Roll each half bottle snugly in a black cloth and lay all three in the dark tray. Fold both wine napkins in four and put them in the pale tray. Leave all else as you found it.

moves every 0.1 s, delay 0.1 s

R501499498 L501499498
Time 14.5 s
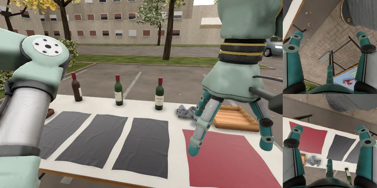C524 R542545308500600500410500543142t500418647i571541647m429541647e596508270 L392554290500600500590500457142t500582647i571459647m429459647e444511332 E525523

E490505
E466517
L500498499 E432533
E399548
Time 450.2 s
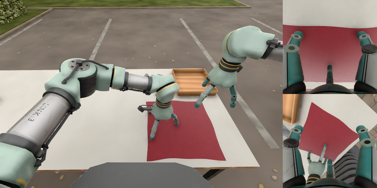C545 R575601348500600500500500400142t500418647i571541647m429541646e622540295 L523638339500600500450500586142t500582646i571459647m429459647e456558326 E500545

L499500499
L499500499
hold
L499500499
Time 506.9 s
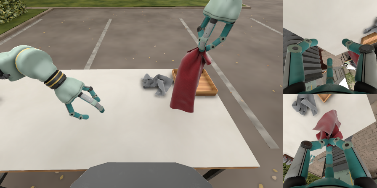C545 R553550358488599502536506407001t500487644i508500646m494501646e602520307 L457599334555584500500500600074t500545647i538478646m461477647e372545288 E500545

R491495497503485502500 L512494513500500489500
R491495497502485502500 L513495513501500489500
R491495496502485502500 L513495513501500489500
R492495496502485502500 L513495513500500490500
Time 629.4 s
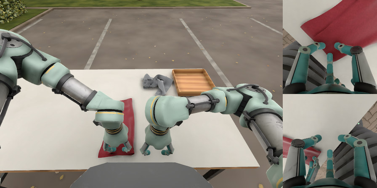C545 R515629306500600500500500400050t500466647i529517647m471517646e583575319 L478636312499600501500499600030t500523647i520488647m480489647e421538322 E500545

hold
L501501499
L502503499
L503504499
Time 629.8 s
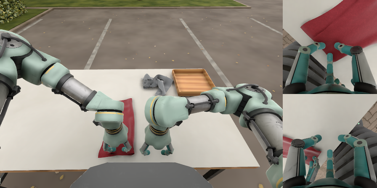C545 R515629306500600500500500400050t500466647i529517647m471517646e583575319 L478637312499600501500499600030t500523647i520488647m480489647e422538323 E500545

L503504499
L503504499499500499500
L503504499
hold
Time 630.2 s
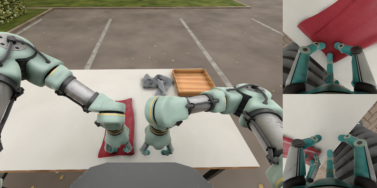C545 R515629306500600500500500400050t500466647i529517647m471517646e583575319 L479639312500600500500500600030t500523647i520488647m480489647e422540323 E500545

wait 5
L500500499
hold
hold
Lt500503500i503499500m498499500
L499499500
L498500500t500503500i504498500m497498500
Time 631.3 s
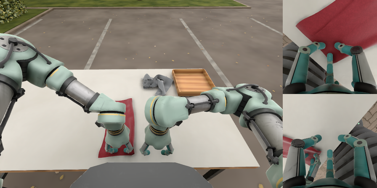C545 R515629307500600500500500400050t500466647i529517647m471517646e583575319 L479639312500600500500500600032t500525647i520488646m479488647e423541323 E500545

L497500501t500503500i506497500m497498500
L497500501t500503500i506497500m497498500
L496499500t500504500i508496500m495497500
L496499500t500504500i507496500m495497500
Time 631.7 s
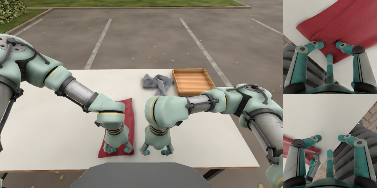C545 R515629307500600500500500400050t500466647i529517647m471517646e583575319 L478639313500600500500500600041t500528647i525485646m476486647e421541323 E500545

L496500500t500505500i508496500m494497500
L497500501t500504500i507496500m494497500
L497500501t500504500i507496500m493496500
L497499501t500506500i507496500m492496500
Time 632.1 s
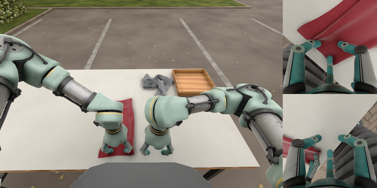C545 R515629306500600500500500400050t500466647i529517647m471517646e583575319 L477639313500600500500500600054t500533647i533481646m470483646e420540322 E500545

L497500500t500507500m493496500
L497500500t500507500i506497501m492496500
L497500500t500504500m494496500
L497499501t500505500i506497501m493495500
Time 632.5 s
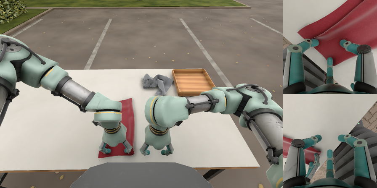C545 R515629307500600500500500400050t500466647i529517647m471517646e583575319 L476639314500600500500500600068t500540647i537478646m462479646e419540322 E500545

L497500501
L497500501t500504500i507496501m495497500
L497500500i506497500m500501500
L497500500t500504500i508496500m499500500
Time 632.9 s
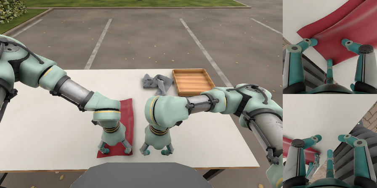C545 R515629307500600500500500400050t500466647i529517647m471517646e583575319 L475639314500600499500501600078t500545647i541476646m458475646e418540322 E500545

L497500500m501501500
L497499501t500505500i508497500m498499500
L496499501
L497500501t500505500i507497500m495498501
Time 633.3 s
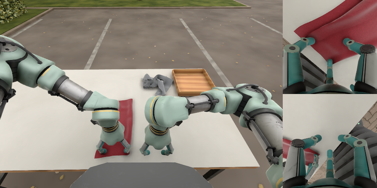C545 R515629306500600500500500400050t500466647i529517647m471517646e583575319 L474639315500600499500501600086t500549647i547473646m457475646e417540321 E500545

L497500500
L497500500t500505500i506497500m495497500
L497500500m494497500
L497500501t500504500i506498500m493496500
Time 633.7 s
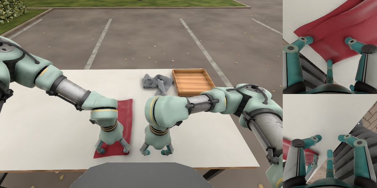C545 R515629307500600500500500400050t500466647i529517647m471517646e583575319 L473639316500600499500501600094t500554647i550471646m454473647e416540321 E500545

L497500501t500504500i506498500m492496500
L497500500t500504500i507497500m491496500
L497500500t500504500i507497500m490496499
L497499500t500504500i506497500m491496499
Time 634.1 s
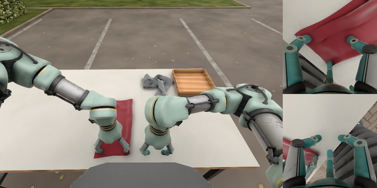C545 R515629307500600500500500400050t500466647i529517647m471517646e583575319 L472639316500600499500501600107t500559647i556468646m447469647e415540320 E500545

L497499500t500504500i503499500m492497499
L497499500t500505500i499500500m494497499
L497500500t500504500m500499500
L497500501t500506500i500499500m500499501
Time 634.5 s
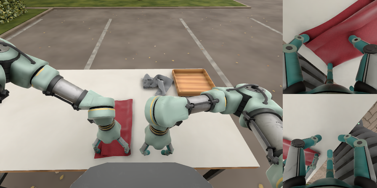C545 R515629306500600500500500400050t500466647i529517647m471517646e583575319 L470640317500600500500500600117t500564647i558467646m440466646e413540320 E500545

L497500501t500505500m501500501
L497500501t500507499i503498500m499500500
L497500501t500507499i504498500m499499500
L497500501t500507499i505497500m498499500
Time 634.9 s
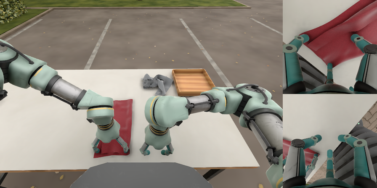C545 R515629307500600500500500400050t500466647i529517647m471517646e583575319 L469640317500600500500500600123t500571646i559465647m440465646e412540320 E500545

L497500501t500506499i506497500m496498500
L497500500i506497500m496498501
hold
hold
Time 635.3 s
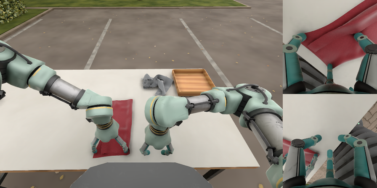C545 R515629307500600500500500400050t500466647i529517647m471517646e583575319 L468640318501600500500500600135t500576645i566462647m435463647e411540319 E500545

Lt500498501
Lt500497501i499501500
Lt500495501i500501500
Lt500491502i493504502m506503502
Lt500486502i486508503m513507503
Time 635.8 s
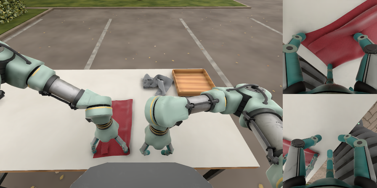C545 R515629306500600500500500400050t500466647i529517647m471517646e583575319 L468640318501600500500500600133t500574646i566462647m435463647e411539319 E500545

L500500499t500482502i479512504m521512503
hold
Lt500492500i489506501m513508501
Lt500498500i494503500m506503500
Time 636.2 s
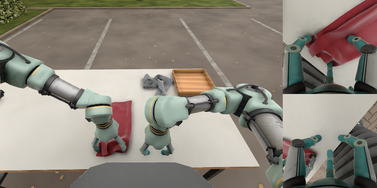C545 R515629307500600500500500400050t500466647i529517647m471517646e583575319 L468639318501600499500501600101t500557648i552470650m449471650e411539319 E500545

Lt500501499i497501499m502501499
Li500500499m500500499
Lt500500499i499501499m501501499
Lt500498499i498501499m502501499
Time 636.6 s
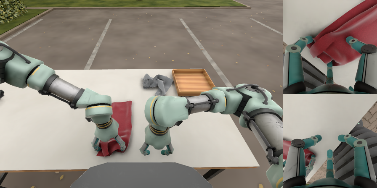C545 R515629307500600500500500400050t500466647i529517647m471517646e583575319 L468639318501600499500501600099t500556647i550470648m449470648e411539319 E500545

Li499501499m501501499
Lt500499500i500501499
hold
Lm501501500
Lm500501500
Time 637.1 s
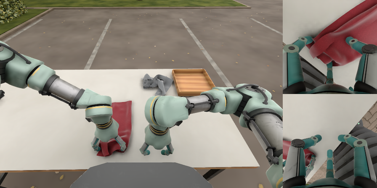C545 R515629307500600500500500400050t500466647i529517647m471517646e583575319 L468640318501600499500501600099t500555647i551471647m449470647e411539319 E500545

L500498499i500500499
L500497499t500502500e500502500
L501494499t500503500e497504499
L501491499501499501500m501500500e496503499
L500489499e495500498
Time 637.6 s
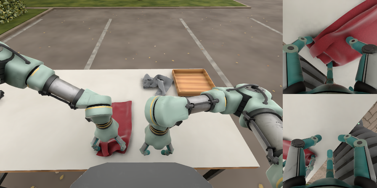C545 R515629306500600500500500400050t500466647i529517647m471517646e583575319 L468639318500600500500500600100t500557647i550471646m449471647e410540318 E500545

L500488499
L500489499t500492500i492505501m507504500
L501490499t500488500i489506501m510506500
L501492499i489506500m510506500
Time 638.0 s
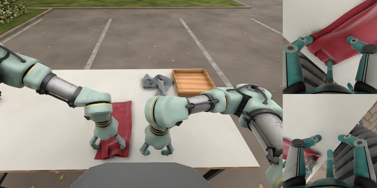C545 R515629306500600500500500400050t500466647i529517647m471517646e583575319 L468635318500600500499500600093t500554647i547473647m452472647e409538318 E500545

L502494498i490506500m510506500
L504494497t500492500i490506500m510506500
L506494497t500489500i490506500m510506500
L507494497t500489500i495503500m505503500
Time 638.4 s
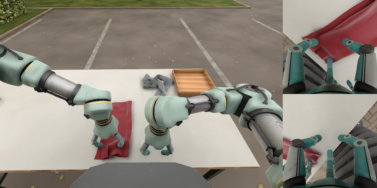C545 R515629306500600500500500400050t500466647i529517647m471517646e583575319 L469633318500600500499500600066t500543647i535480647m464479647e410537318 E500545

L508495496t500494500i496502500m505503500
L510495495t500497499i496502499m504502499
L511496495t500494498i491505497m509505497
L512496495t500499500i499500500m501501500
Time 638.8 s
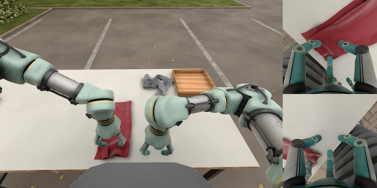C545 R515629306500600500500500400050t500466647i529517647m471517646e583575319 L472631317500600500499500600051t500534647i529483646m471483646e413536319 E500545

L513497494i502499501
L513497494
L511498495
L507499497t500501500m499499500
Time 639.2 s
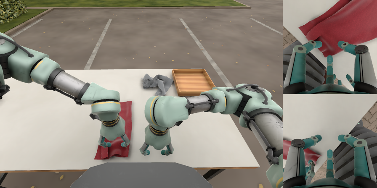C545 R515629306500600500500500400050t500466647i529517647m471517646e583575319 L477630315500600500499500600050t500533647i529483647m471484647e417537321 E500545

hold
hold
hold
hold
hold
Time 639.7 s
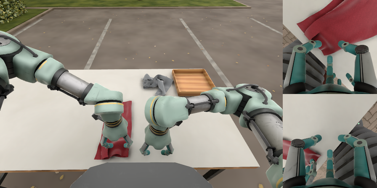C545 R515629306500600500500500400050t500466647i529517647m471517646e583575319 L478631315500600500499500600052t500534647i529483647m471483647e418537321 E500545

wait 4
L500499498500498499500
L500499497500494498500
L499500496499490496500
L499500495499487495500
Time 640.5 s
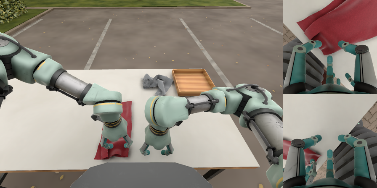C545 R515629306500600500500500400050t500466647i529517647m471517646e583575319 L478631314502600500493500600052t500534647i529483647m471483647e416538320 E500545

L498501496499486494500
L498502496499485494500
L497503496498485494500e481512493
L498503496498485494500e482512493
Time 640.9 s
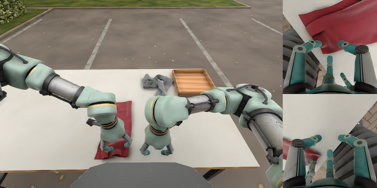C545 R515629306500600500500500400050t500466647i529517647m471517646e583575319 L477632313509600499475503597052t500534647i529483647m471483647e409543318 E500545

L498504497498485493500e482512492
L498504497499485494500e480514492
L497505497499485494500
L497505498499487495500
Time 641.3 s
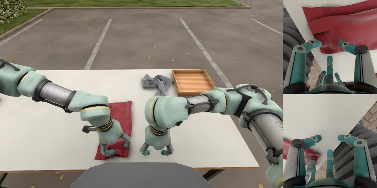C545 R515629307500600500500500400050t500466647i529517647m471517646e583576319 L477634312517598500457508590052t500534647i529483647m471483647e402548315 E500545

L497507498499491496500
L497509499
L497509499
L496507499
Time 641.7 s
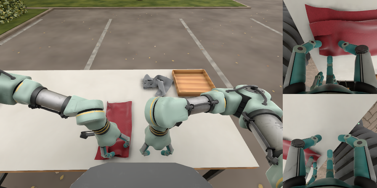C545 R515630307500600500500500400050t500466647i529517647m471517646e584576319 L476638312521598500451510586052t500534647i529483647m471483647e399553313 E500545

L495504498
L493501499
L491500499
L489499499
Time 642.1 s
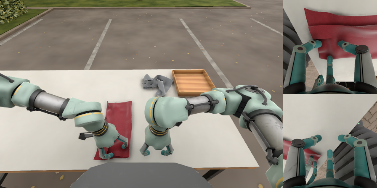C545 R515630307500600500500500400050t500466647i529517647m471517646e583576319 L473639312521598500451510586052t500534647i529483647m471483647e396554312 E500545

L488499498
L488499499
L489499499
L489499499
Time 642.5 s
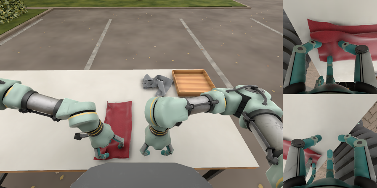C545 R515630307500600500500500400050t500466647i529517647m471517646e584576319 L469639312521598500451510586052t500534647i529483647m471483647e392553309 E500545

L489499499
L489499499
Re501501500 L490499499e493495494
L490499498
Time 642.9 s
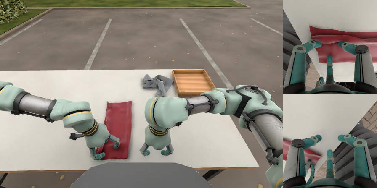C545 R515630307500600500500500400050t500466647i529517647m471517646e584576319 L464639312521598500451510586051t500534647i529483647m471483647e389552306 E500545

L490499499
L489498499
L490499499
L490499499
